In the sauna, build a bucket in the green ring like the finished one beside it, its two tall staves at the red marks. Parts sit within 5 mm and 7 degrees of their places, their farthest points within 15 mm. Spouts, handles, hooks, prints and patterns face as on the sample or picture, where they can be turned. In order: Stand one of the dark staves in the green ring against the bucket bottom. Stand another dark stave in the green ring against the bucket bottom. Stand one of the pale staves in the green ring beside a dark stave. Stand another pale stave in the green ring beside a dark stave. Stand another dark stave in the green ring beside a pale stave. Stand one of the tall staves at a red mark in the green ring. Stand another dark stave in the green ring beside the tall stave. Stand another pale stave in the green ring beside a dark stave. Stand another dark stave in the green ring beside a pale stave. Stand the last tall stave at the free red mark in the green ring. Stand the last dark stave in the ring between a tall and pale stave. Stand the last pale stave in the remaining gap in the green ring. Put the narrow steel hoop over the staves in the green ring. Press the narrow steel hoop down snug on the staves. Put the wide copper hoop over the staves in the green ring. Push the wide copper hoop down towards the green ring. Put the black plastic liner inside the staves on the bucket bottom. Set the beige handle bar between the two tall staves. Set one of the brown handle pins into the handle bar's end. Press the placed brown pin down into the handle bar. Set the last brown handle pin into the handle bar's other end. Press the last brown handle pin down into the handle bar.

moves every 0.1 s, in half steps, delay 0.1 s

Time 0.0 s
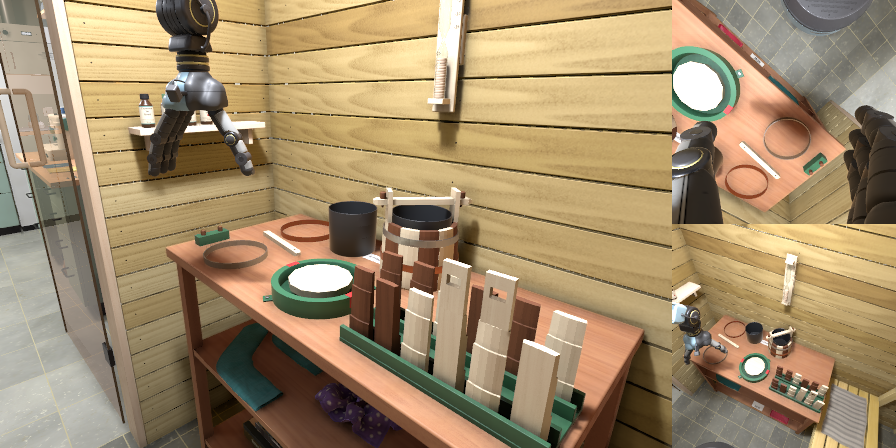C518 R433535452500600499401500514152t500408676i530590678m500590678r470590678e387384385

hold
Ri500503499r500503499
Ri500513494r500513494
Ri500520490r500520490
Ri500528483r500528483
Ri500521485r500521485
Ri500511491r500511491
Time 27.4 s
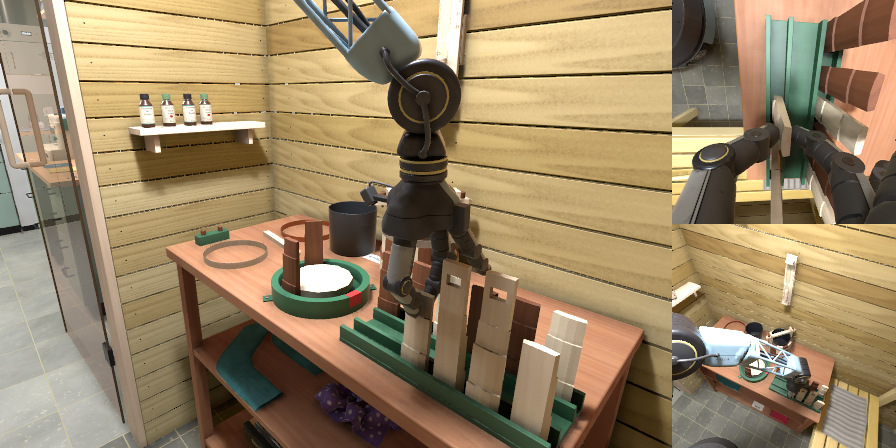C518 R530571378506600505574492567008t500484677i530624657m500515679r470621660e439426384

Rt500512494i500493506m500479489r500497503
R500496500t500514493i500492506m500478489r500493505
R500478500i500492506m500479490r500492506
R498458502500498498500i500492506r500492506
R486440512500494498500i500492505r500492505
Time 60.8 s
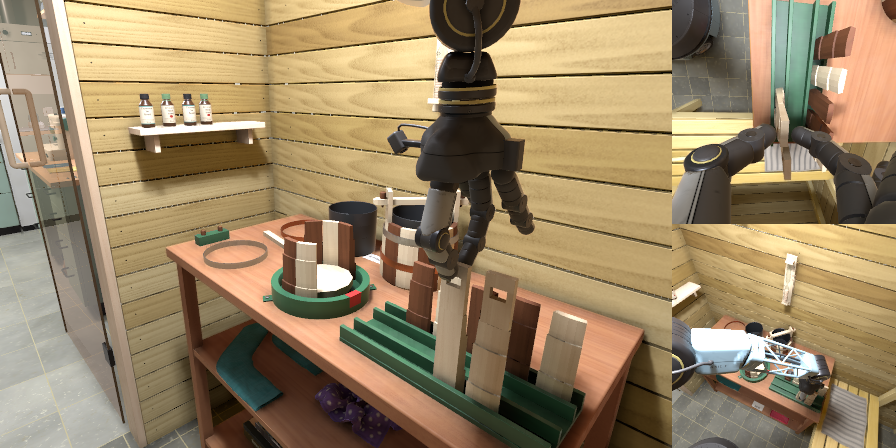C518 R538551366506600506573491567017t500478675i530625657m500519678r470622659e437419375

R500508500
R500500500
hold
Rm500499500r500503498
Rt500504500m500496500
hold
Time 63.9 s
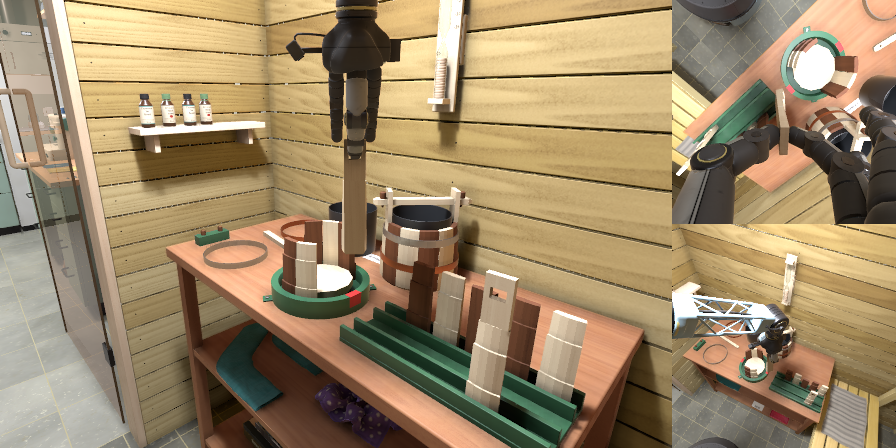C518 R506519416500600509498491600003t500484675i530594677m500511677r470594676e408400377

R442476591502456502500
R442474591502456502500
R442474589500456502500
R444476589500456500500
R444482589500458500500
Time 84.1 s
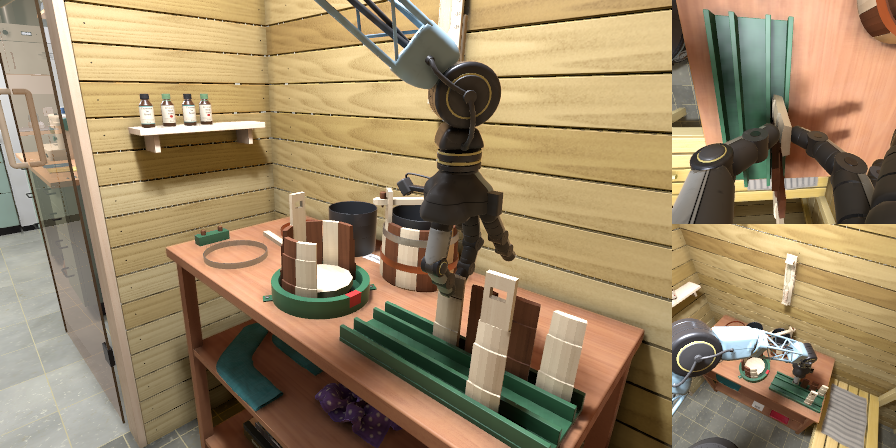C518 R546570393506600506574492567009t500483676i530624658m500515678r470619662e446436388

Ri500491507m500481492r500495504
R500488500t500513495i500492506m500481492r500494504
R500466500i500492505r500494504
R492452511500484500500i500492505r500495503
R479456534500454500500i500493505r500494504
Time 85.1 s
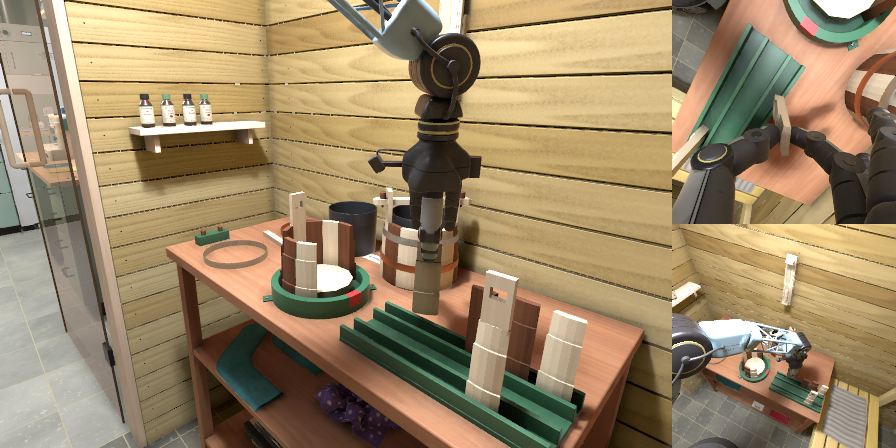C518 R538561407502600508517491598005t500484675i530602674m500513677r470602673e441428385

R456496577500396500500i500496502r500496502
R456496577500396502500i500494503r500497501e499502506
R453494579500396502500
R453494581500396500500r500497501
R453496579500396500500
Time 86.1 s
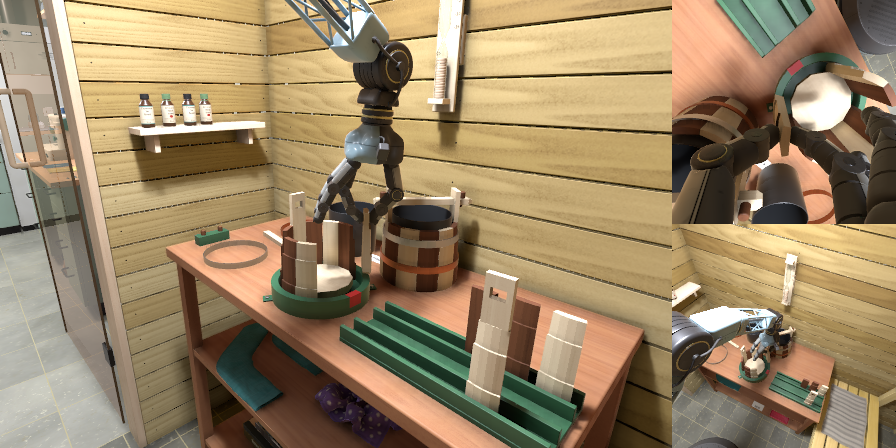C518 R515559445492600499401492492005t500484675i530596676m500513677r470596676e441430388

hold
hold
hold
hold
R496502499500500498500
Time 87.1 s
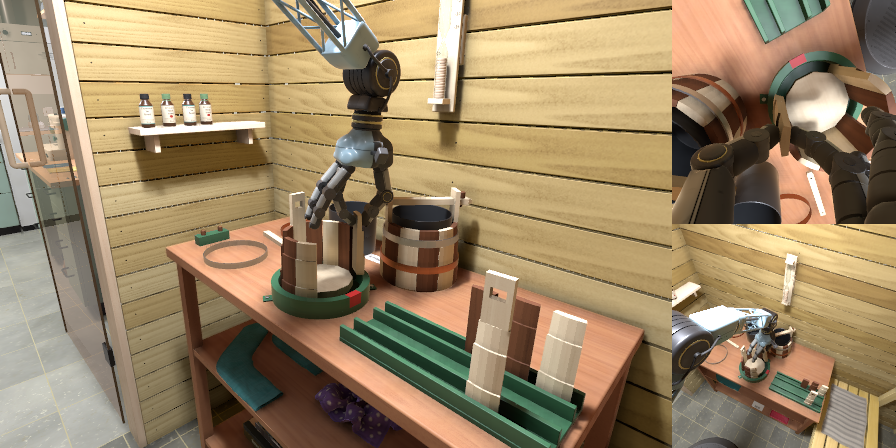C518 R511562448492600498403492478005t500484675i530596676m500513677r470596676e440430389

R492508499
R494508499
R496510499
R498510500
R500512500
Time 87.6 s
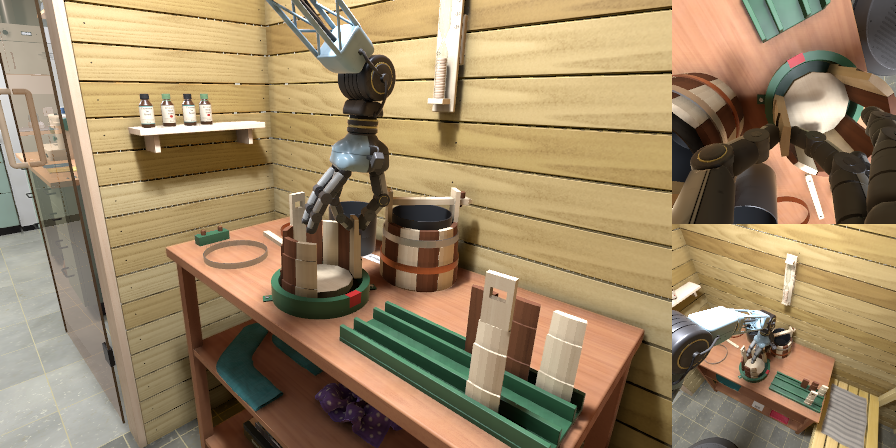C518 R510564448493600498403493477005t500484675i530596676m500513677r470596676e440430389

R500512500
R500512500
R498510500
R498512500
R500512500
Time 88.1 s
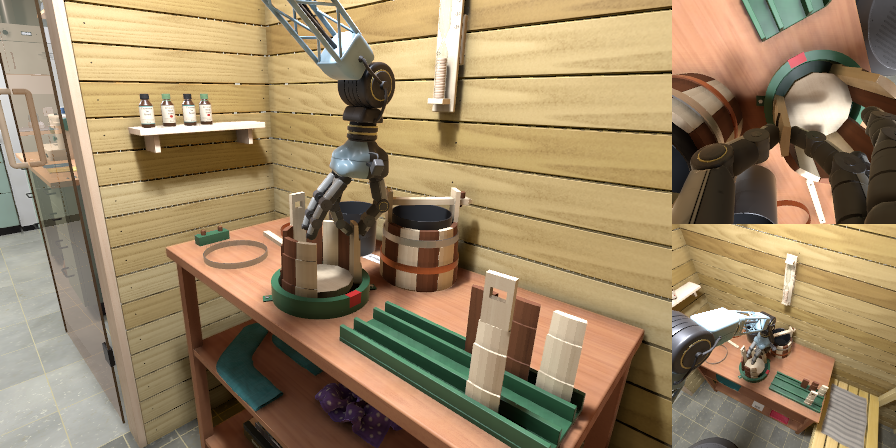C518 R510567448493600498403493477005t500484675i530596676m500513677r470596676e441431390

R500512500
R500510500
R500508500
R500504500
hold
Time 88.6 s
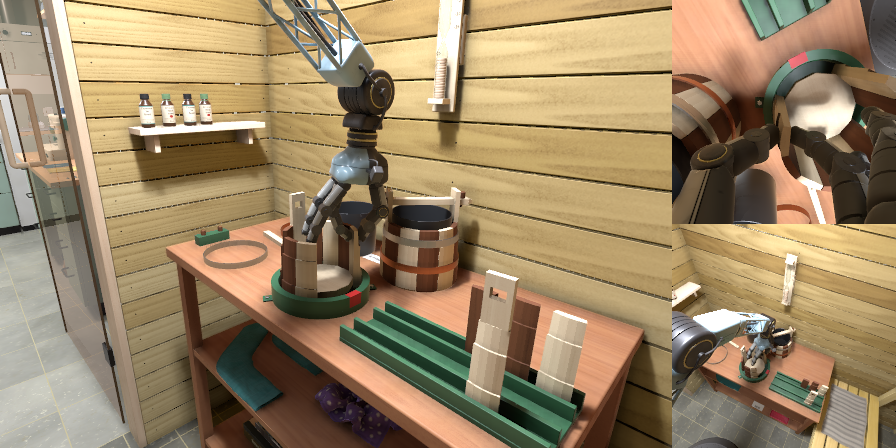C518 R509570448493600498403493477005t500484675i530596676m500513677r470596676e442433391

hold
Rt500506497i500499500m500490496
Rt500499500i500499500m500499500
Ri500501500m500501500
Ri500501500
Rt500499500m500501500
hold
Rt500497500m500502500
Rt500497500
Rt500498500
Ri500514492m500502500r500514492
R500488500t500499500i500520488m500502500r500519489e491494505
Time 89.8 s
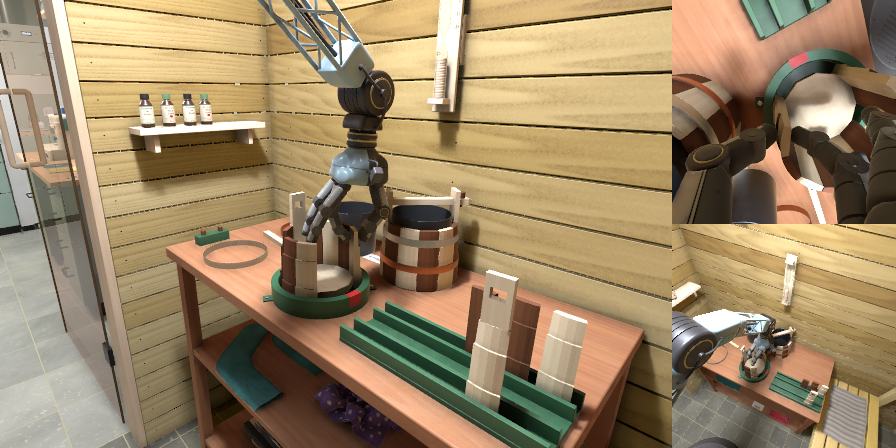C518 R510570448493600498403493477014t500480675i530596676m500517678r470596676e442433391

R500470498i500520487r500520488
R502452484500512500500i500515489r500516489
R507446461500534500500i500510492m500501500r500511492
R517456432500558502500
R522476412500574502500t500499500i500503497r500503497
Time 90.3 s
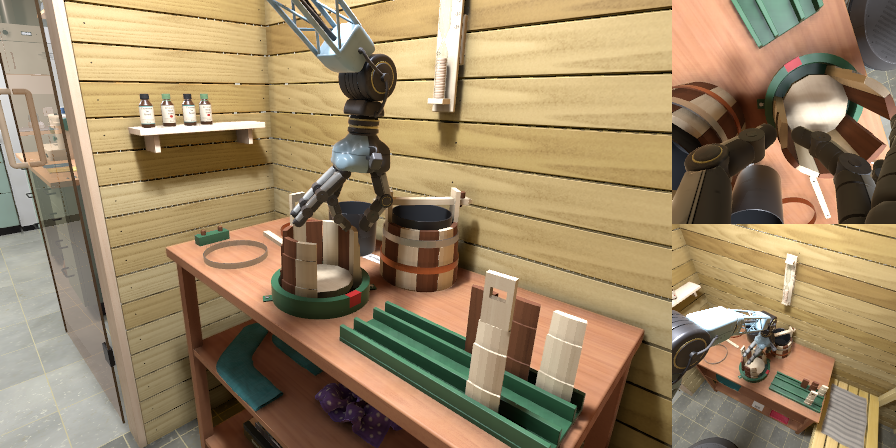C518 R510562444493600498401493487016t500479675i530621660m500519678r470621660e438428388

R527494401500584502500i500502498r500502498
R528502397500588502500r500503497
R533502400502592500500r500504496
R539502402502594500500
R551502408502594500500e506500489
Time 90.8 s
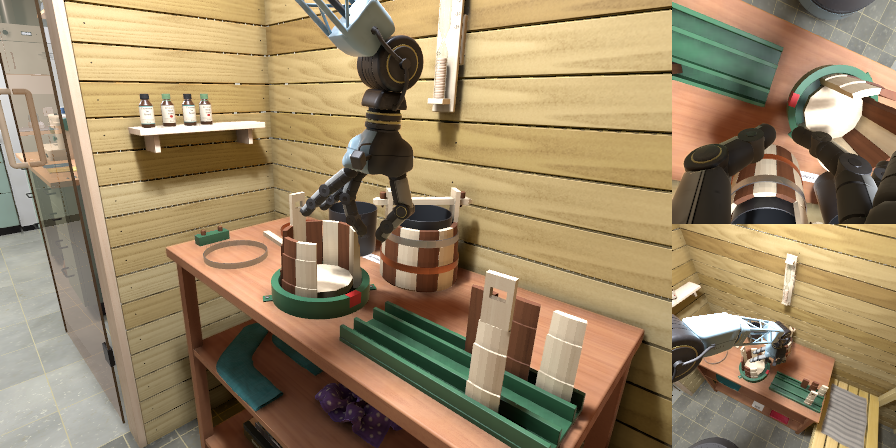C518 R517559420493600504419492557018t500478675i530624657m500519678r470622660e437421380

R556504415500594502500r500503497
R561504421500596500500
R567504424500596500500r500503497
R570504427502596500500
R574504431502596498500
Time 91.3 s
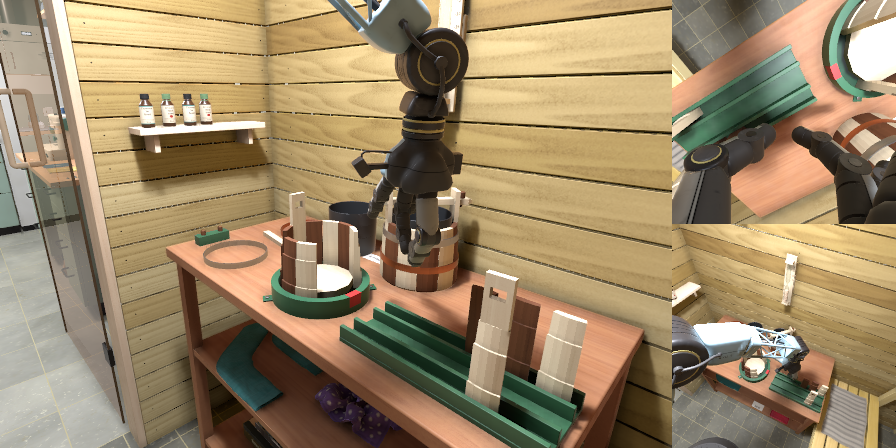C518 R532560399499600509491491599018t500478675i530624657m500519678r470621660e440424378

R571504437500592498500r500503497
R568502444500586498500
R558504455500570498500
R545502468500550498500r500503497e516530516
R524500483500530500500
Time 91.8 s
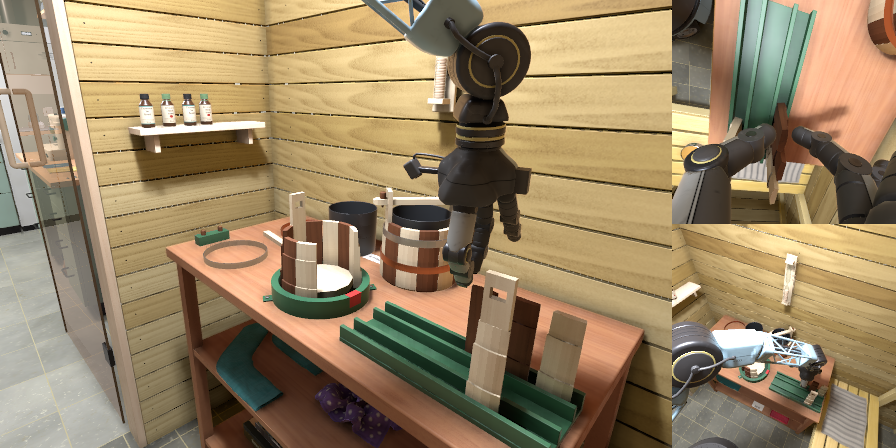C518 R550561383506599508564490577018t500478675i530624657m500519678r470620661e447432380

R509500495r500503497
Rr500503497
R500498498498500498500r500506494
R500498500r500507494
hold
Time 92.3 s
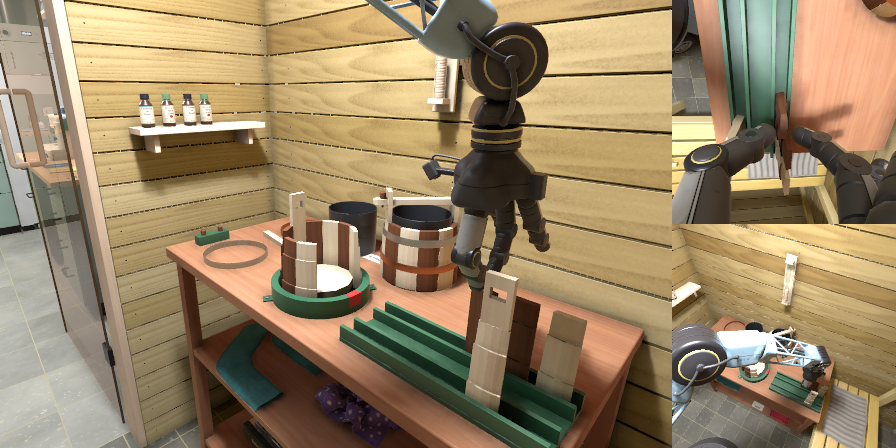C518 R553561381507599507573490567018t500478675i530624657m500519678r470618663e448435382

R500510500r500504497
R502528500r500503497
R504542503
R504546501
R500534500
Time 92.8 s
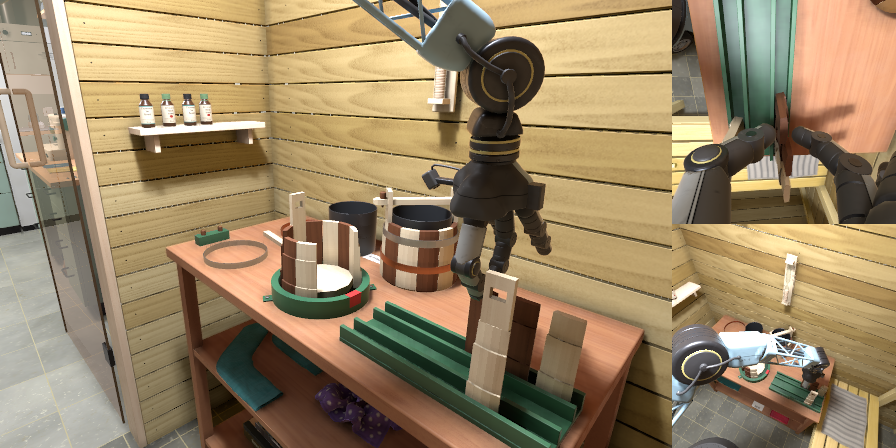C518 R554566381508599507573490567018t500478675i530624657m500519678r470624657e450437382

R498516500
hold
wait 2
Rt500502500m500497500
Rt500504500m500496500
Rm500496500
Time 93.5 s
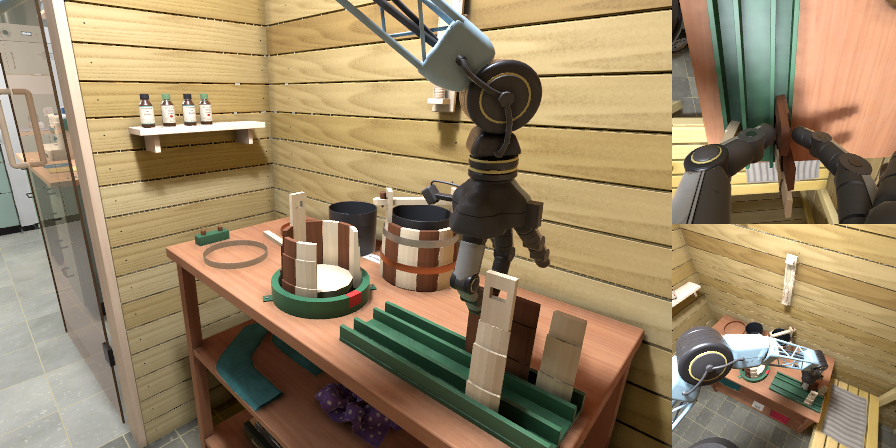C518 R554571381508599507573490567017t500479675i530624657m500519678r470625656e451439382

Rt500504500m500496500
Rt500504500m500496500
Rm500495500
Rt500501499i500500501m500496498r500499501
Rt500506497i500494505m500488494r500494505
Rt500512495i500493506m500481491r500493506
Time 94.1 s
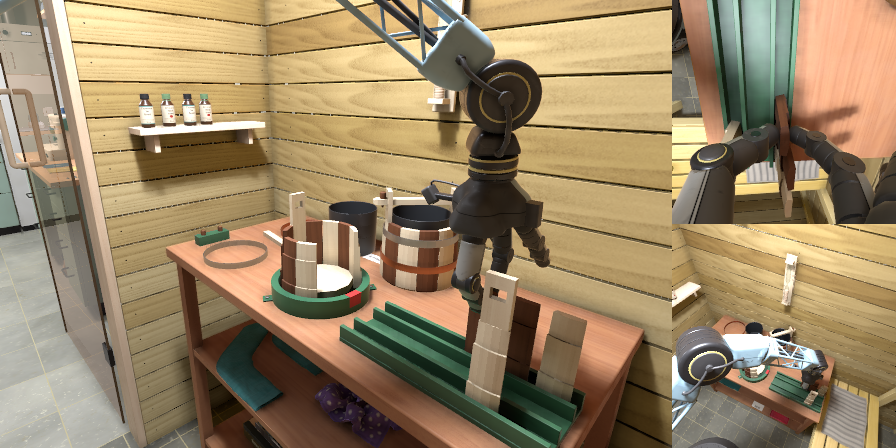C518 R554570381508599507573490567008t500483676i530625657m500514678r470625657e451439382

Rt500513495i500490508m500481491r500493506
R500488500t500513495i500494505r500492506
R500470500i500496503m500481492r500492506
R495450507500504500500i500498502m500481491r500492506
R483436520500510500500r500492505
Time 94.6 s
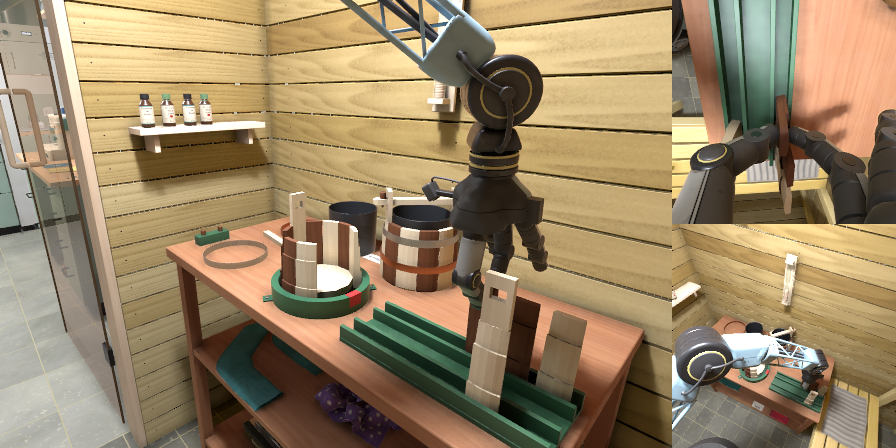C518 R554568381508599507573490567005t500484675i530611668m500513677r470614666e450438382

R466444542500522500500i500498501r500492505
R451464562500532500500r500492504
R441486579500540500500r500492504
R436498584500544502500
R432502584500544502500r500493503e440492575
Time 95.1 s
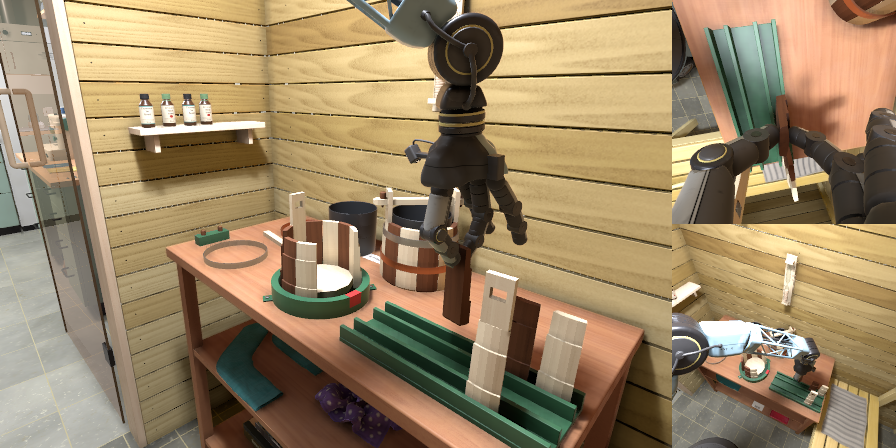C518 R545557393510599505586489550005t500484675i530604673m500513677r470602673e439429390

R434502584500544500500
R434502586500544500500
R434502586500544500500
R434504584500542500500
R434504584500542500500
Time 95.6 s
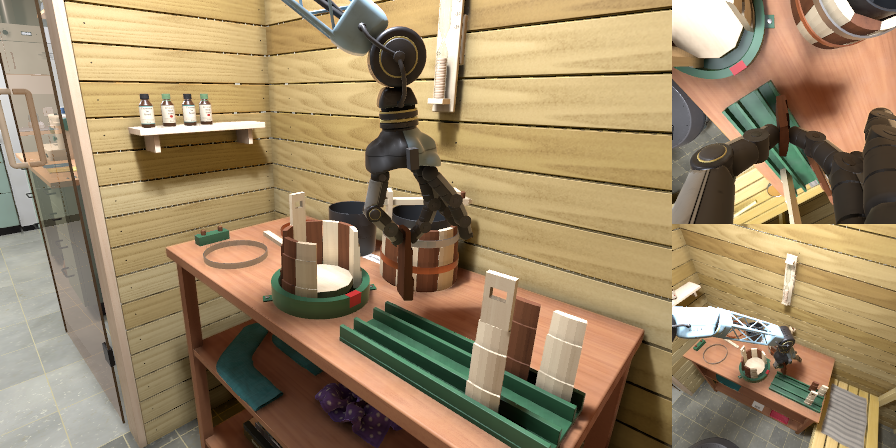C518 R528558414511599501599489512005t500484675i530603673m500513677r470595676e422428408

R434504584500544502500
R437502582500542502500
R449508568500534500500e446522555
R466516544500524500500e466522540
R483518522500512500500
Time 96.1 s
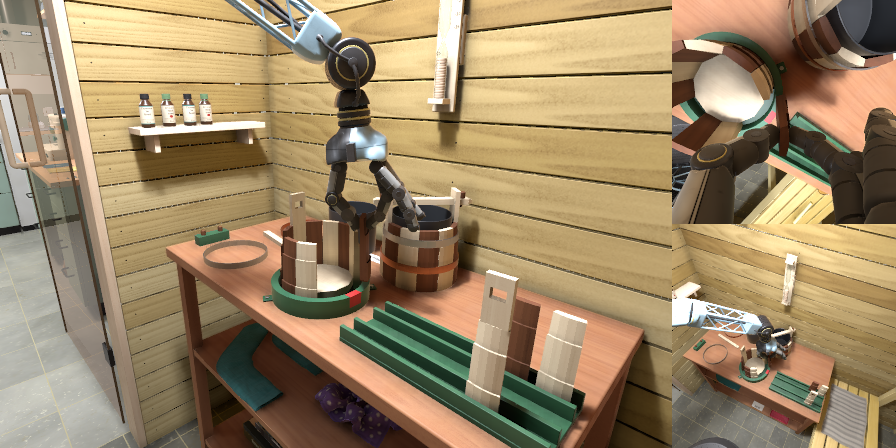C518 R512559435511599497596489476005t500484675i530603673m500513677r470595676e406431423

hold
R498502502
hold
hold
R500502500500502502500
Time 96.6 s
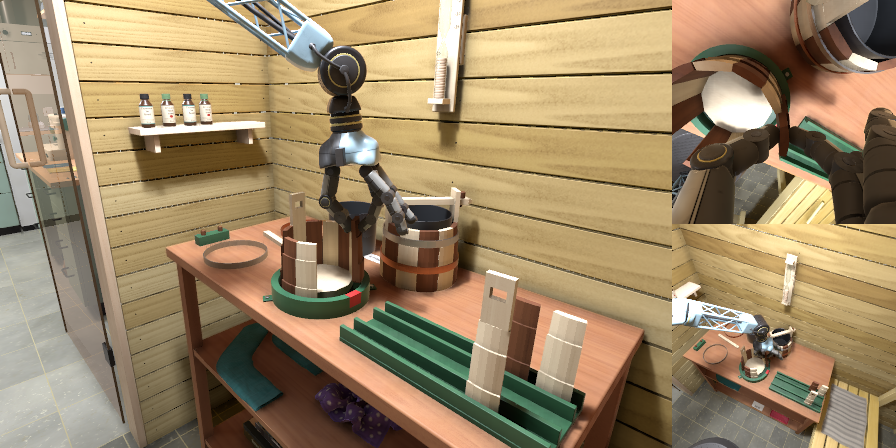C518 R510561438511599497595489471005t500484675i530603673m500513677r470595676e404433426

R500506502499502506500
R500510502499502506500
R500510502
R498508502500502502500
R498510502
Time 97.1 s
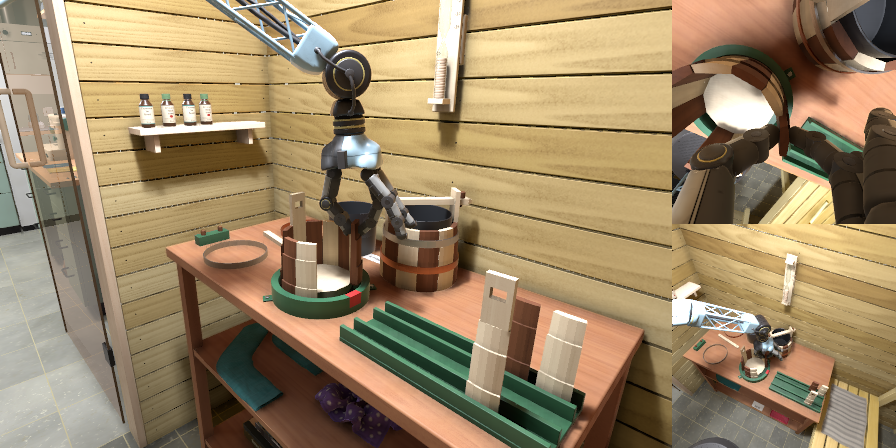C518 R510563438507600496595492469005t500484675i530603673m500513677r470595676e406435426

R498512500
R498512500
R498510500
R500510500
R500510500
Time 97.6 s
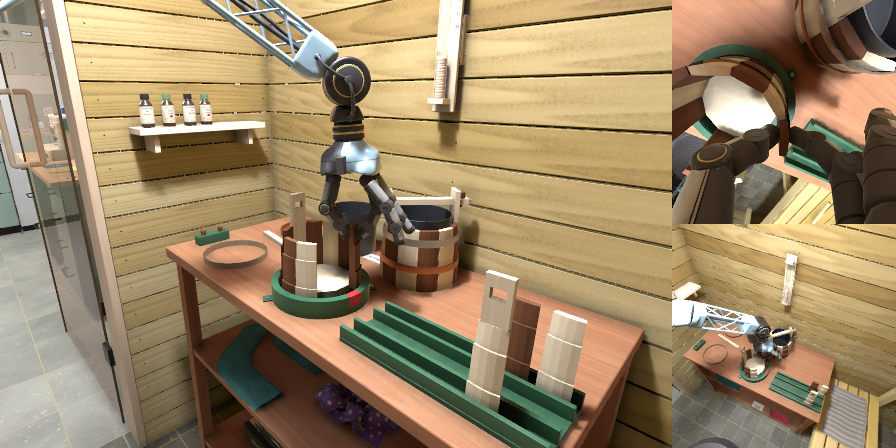C518 R509566438507600496595492469005t500484675i530603673m500513677r470595676e407436427

R500510500
R500512500
R498512500
R498510500
R498510500
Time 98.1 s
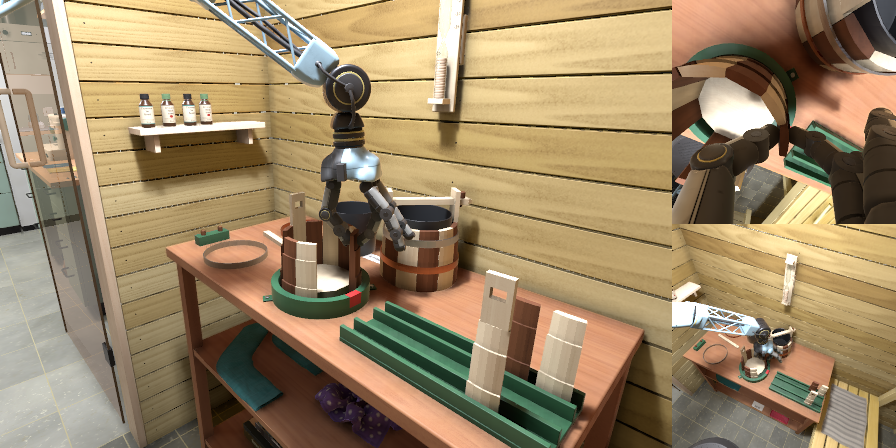C518 R509569438507600496595492469005t500484675i530603673m500513677r470595676e408437428

R500508500
hold
R500500500
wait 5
Rt500509496i500503498m500488495
Rt500502499i500501500m500497499
Rt500499500m500501500
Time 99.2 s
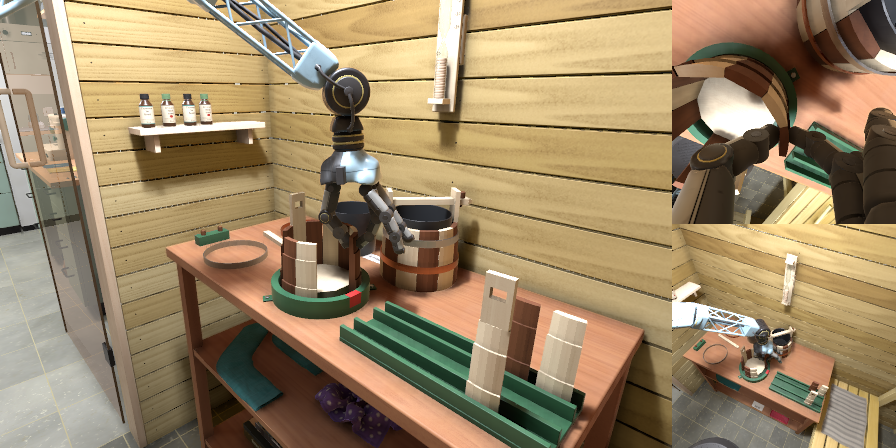C518 R509570438507600496595492469005t500484675i530603673m500513677r470595676e408438428

hold
Rt500499500i500500501
Rt500499500i500498501m500500499
Rt500497500i500502499m500503500r500504498
Rt500497500m500504500
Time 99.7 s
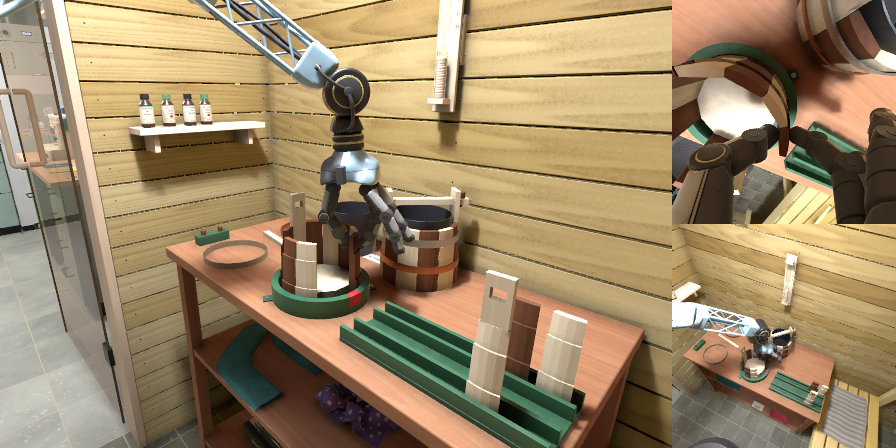C518 R509570438507600496595492469009t500482675i530603673m500515677r470595676e408438428

Rm500503500
Ri500512492m500502500r500513493
R500492500i500512492m500501501r500519489
R500472500i500508494m500501501r500519488
R503448492500496500500t500499501i500510492r500513490
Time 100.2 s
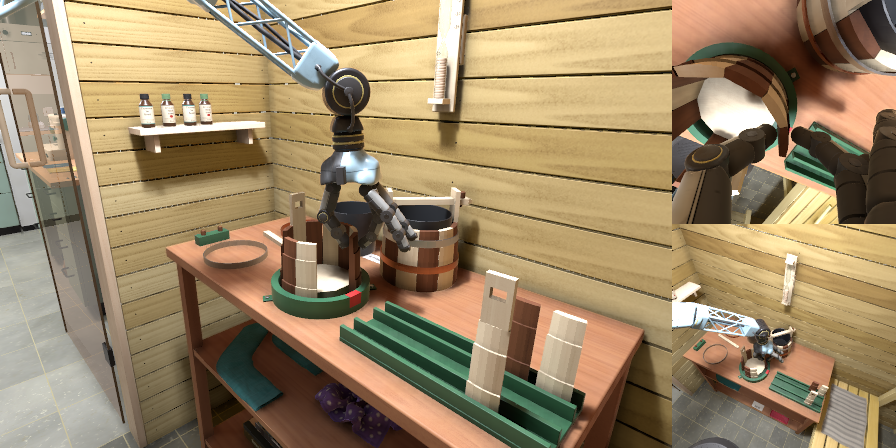C518 R509570438507600496595492469016t500479675i530612668m500519677r470609669e408438428

R511430475500490500500i500509492r500509493
R522426453500484500500i500508493
R536438428502474500500r500503497
R542456411500466500500
R548472399500464500500r500501499
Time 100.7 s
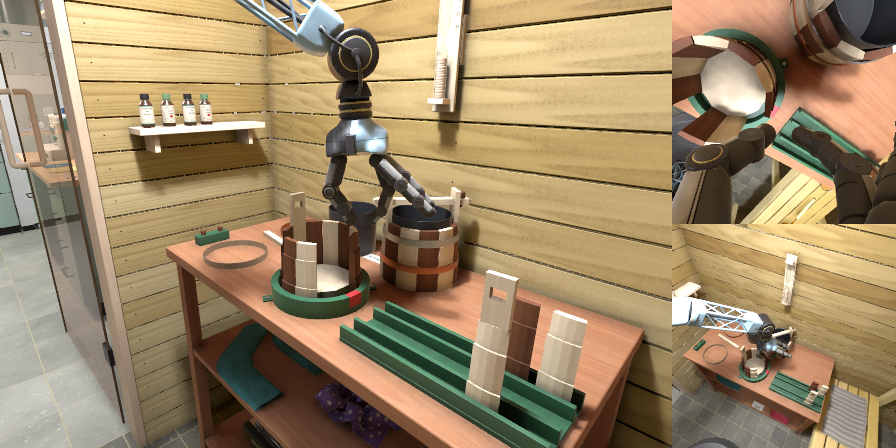C518 R513554430508600497598492480018t500478676i530623658m500519678r470624658e408428419

R550478398500462500500i500501499r500503497e544476439
R550480396500462500500r500503497
R550480396500462498500r500505496
R550480398500462498500
R550478396500462500500r500505496
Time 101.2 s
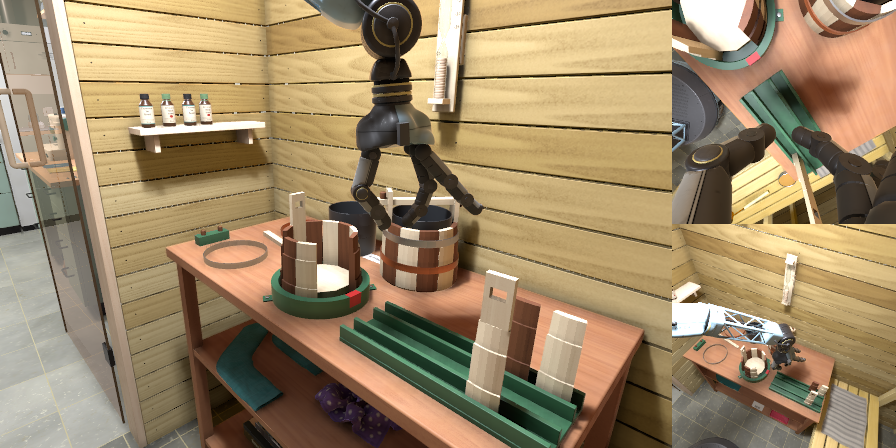C518 R526548404508600500599492514018t500478676i530625657m500519678r470620661e420421402

R550480396500462500500r500503497
R552480396502462498500r500501499
R550480398502462498500
R548480397500462500500e543506435
R548482397500462500500e542512439
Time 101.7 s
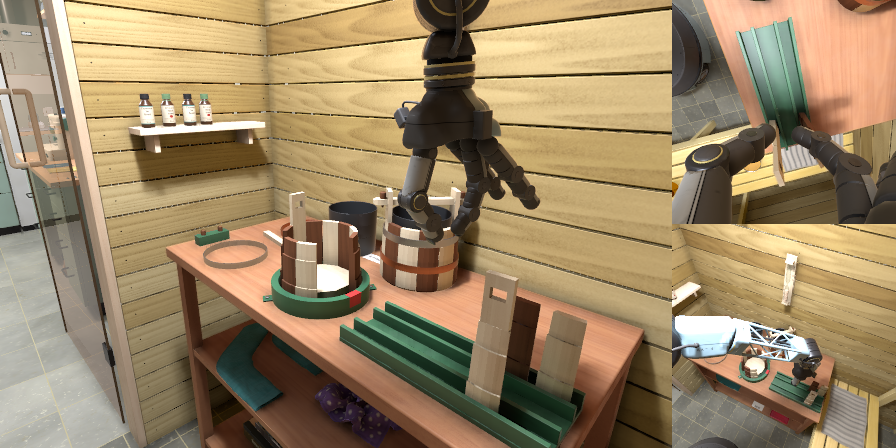C518 R539543377508600504588491547018t500478676i530625657m500519678r470625657e432419383

R544490409500466500500e542514441
R533510434500478498500e536514456
R517526466500488498500e525516477
R506522489e513510494
R501506496500498500500
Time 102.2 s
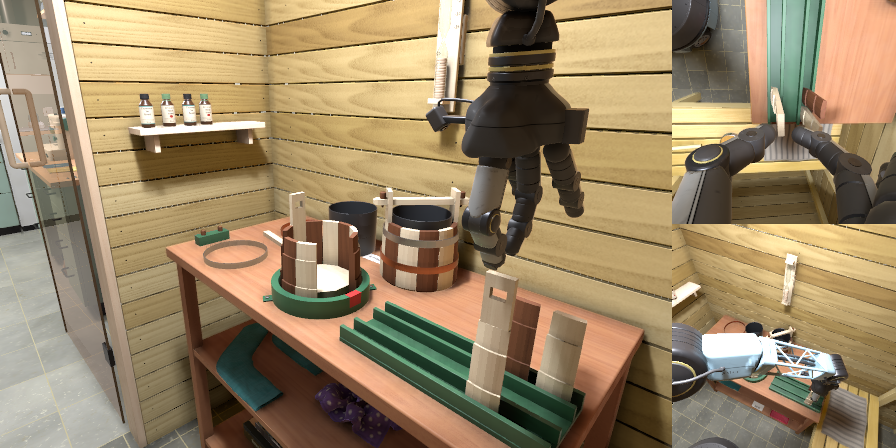C518 R549543358507600507574491567018t500478676i530625657m500519678r470625657e442422371

R498498500
hold
hold
hold
hold
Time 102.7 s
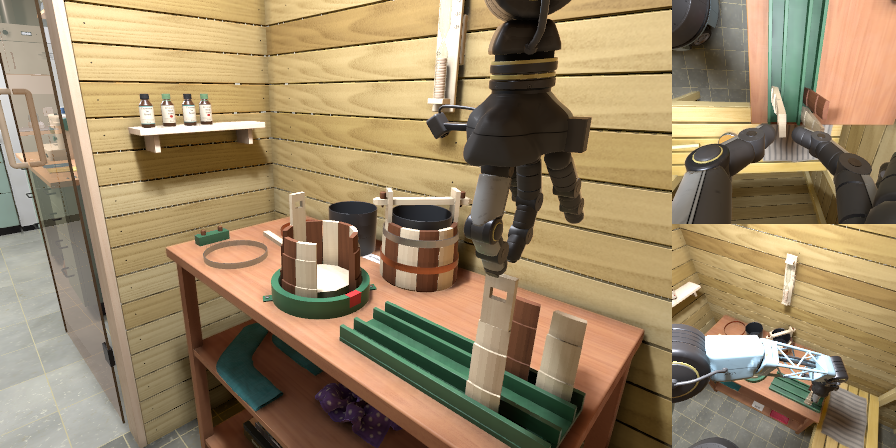C518 R549544358507600507573491568018t500478676i530625657m500519678r470625657e442423370

R500498502
hold
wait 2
R500518498500496500500
R500536498500492500500
R502546498500492500500
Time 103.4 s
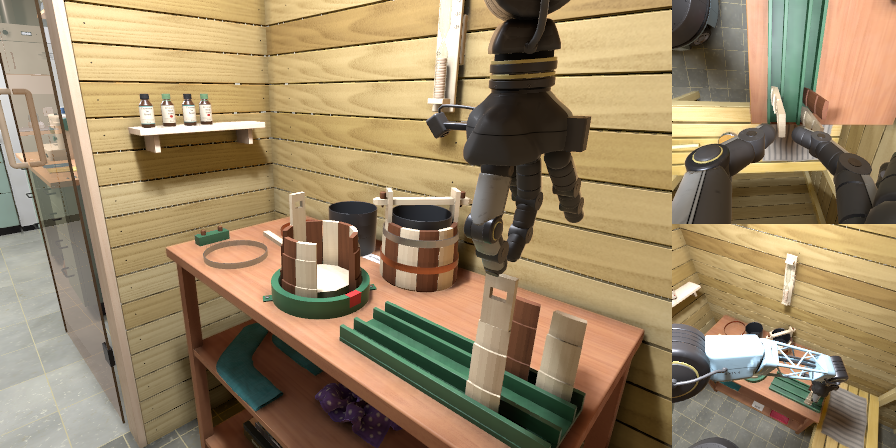C518 R549545358507600507572491568018t500478676i530625657m500519678r470625657e443423370

R502542498
R498526500
hold
hold
R500498500
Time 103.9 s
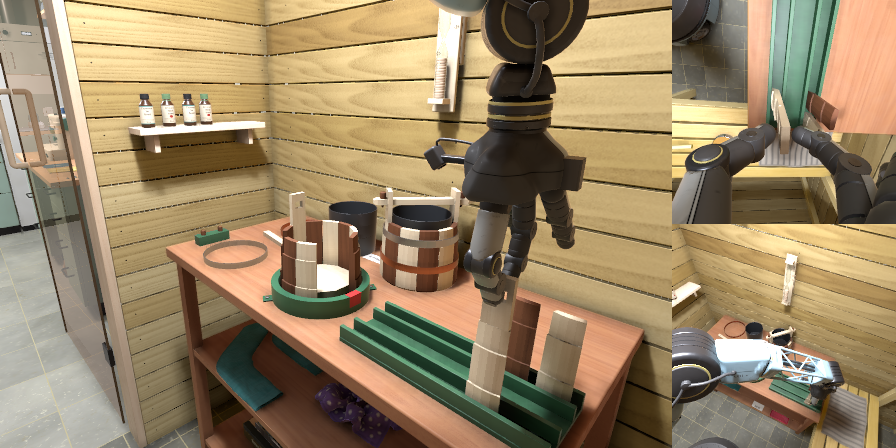C518 R549553358506600507570491571018t500478676i530625657m500519678r470625657e446426370

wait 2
Rt500504500m500496500
Rt500506500m500495500
R500500500m500495500
Rt500506500m500495500
Rt500506500m500495500
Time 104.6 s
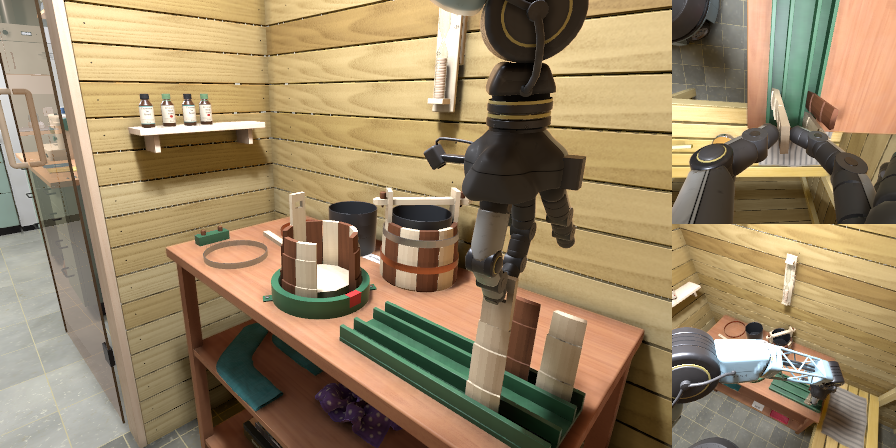C518 R549553358506600507570491571009t500483676i530625657m500515678r470625657e446426370

Rt500502499m500498499
Rt500505497i500497503m500490495r500497502
Rt500510494i500493506m500482491r500494505
Rt500514493i500493506m500478489r500493506
Ri500492506m500479491r500492506
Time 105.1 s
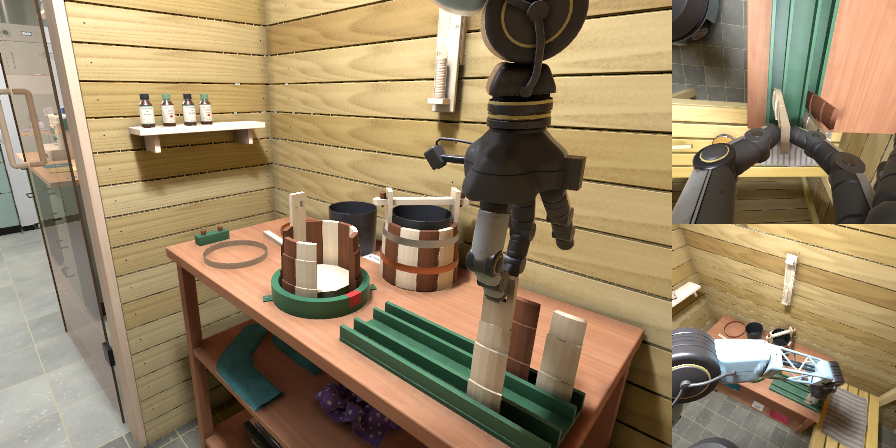C518 R549553358506600507570491571004t500485676i530622659m500513677r470622659e446426370

R500488500i500492506r500492506
R500470500t500513495i500492506r500492506
R495448507500496500500i500492505r500492505
R485436522500486500500i500492505r500492505
R472444545500474500500i500492505r500492505
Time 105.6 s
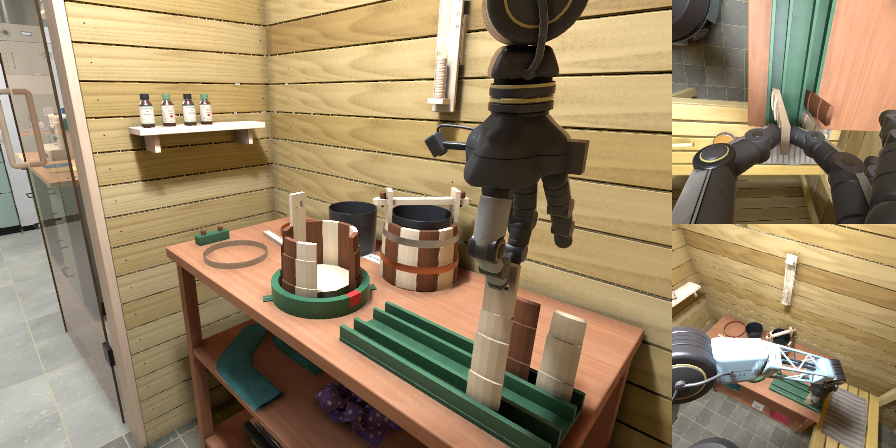C518 R549548358506600507569490572003t500485675i530610668m500512678r470610668e444424370

R459464567500460500500t500513494i500492505r500492505
R451486584500448500500i500493504r500493504
R446498590500444500500
R446500590500444500500e469482520
R444502591500444502500
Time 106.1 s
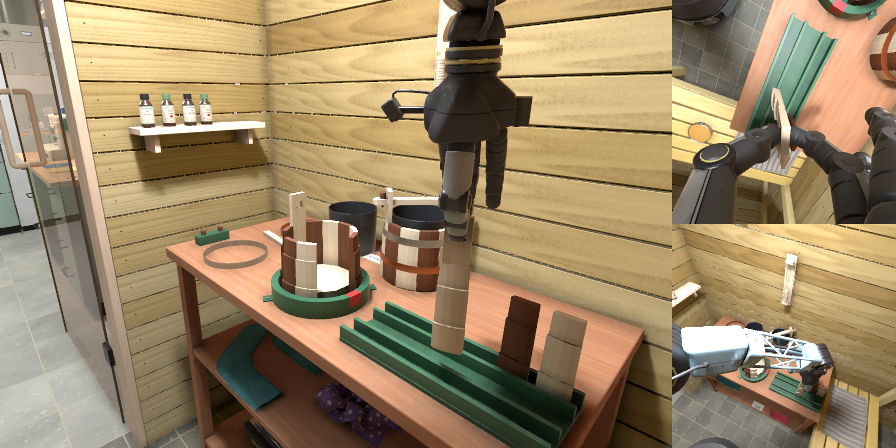C518 R538540375504600509539490592003t500486675i530599675m500512678r470599675e434415371

R445502594500444502500i500498501r500498500
R446502592500444500500
R446502590500444500500r500498501
R444502591500444500500
R446502592500444500500
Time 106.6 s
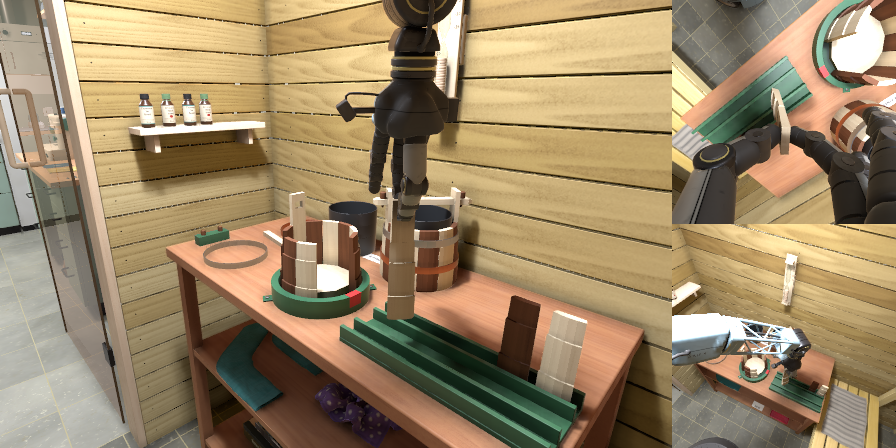C518 R524540398499600509489491599003t500486675i530597676m500512678r470596675e427411376

R446502592502444502500
R446502590502446502500
R448502586500448500500
R456506571500456500500
R469514548502470500500
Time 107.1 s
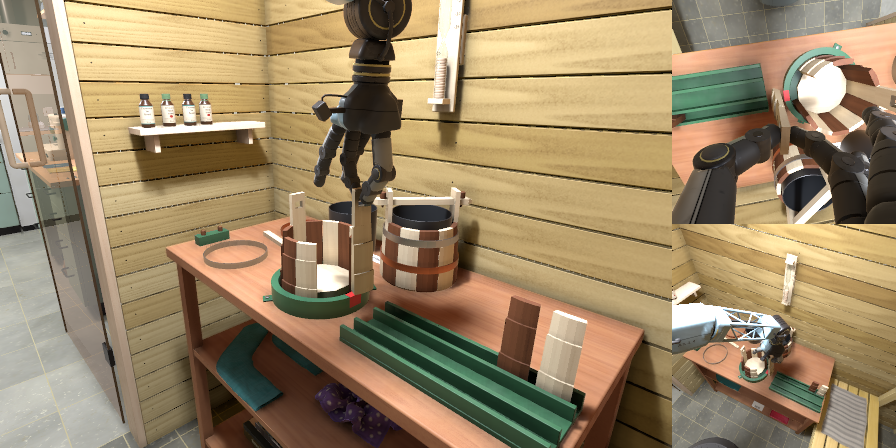C518 R510541421495600508444490582003t500486675i530597676m500512678r470596676e423410380

R487516522502486502500
R497510508
R500502502500500500500
hold
hold
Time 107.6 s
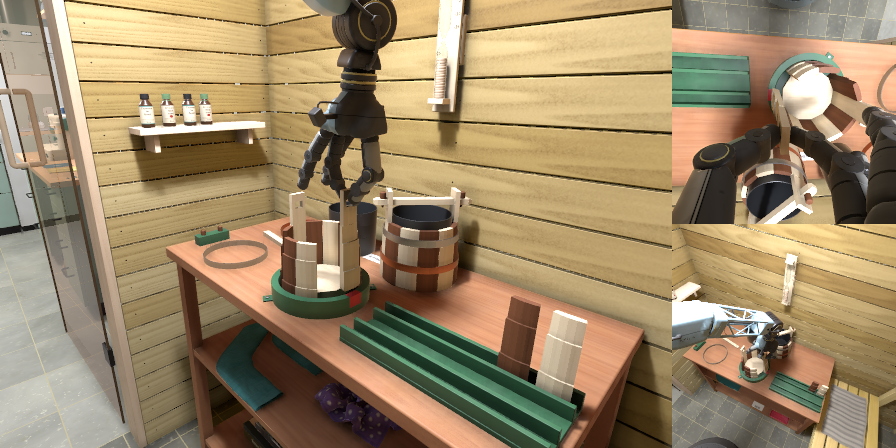C518 R506544428493599507432490573003t500486675i530597676m500512678r470596676e423412382

hold
hold
hold
R500500498
hold
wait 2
